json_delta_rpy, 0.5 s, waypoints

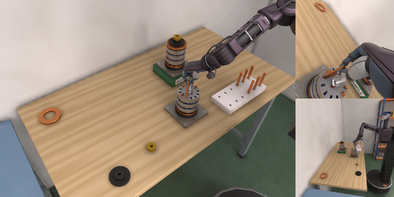R 508 103 221, 4 1 -100, 93 36 5, 0, tips 15 34 104, 16 47 105, 6 38 53, -8 36 47, -18 35 43. Base. Camera 19 681 891, 56 -42 -72, -60 -80 0

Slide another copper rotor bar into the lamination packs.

{"arm": {"position": {"x": 0.0, "y": 0.8, "z": -56.0}, "rotation": {"roll": -0.4, "pitch": -0.4, "yaw": -3.3}, "thumb": {"thumb_x": 3.8, "thumb_y": 13.0, "thumb_z": -5.0}, "index": {"index_x": 0.6, "index_y": -13.2, "index_z": -5.4}, "middle": {"middle_x": 0.0, "middle_y": 0.0, "middle_z": -0.1}, "ring": {"ring_x": -0.1, "ring_y": 0.1, "ring_z": -0.2}, "little": {"little_x": 0.3, "little_y": 0.0, "little_z": 0.0}}, "base": {"forward": -0.1, "left": 0.1, "turn_left": 0.0}}
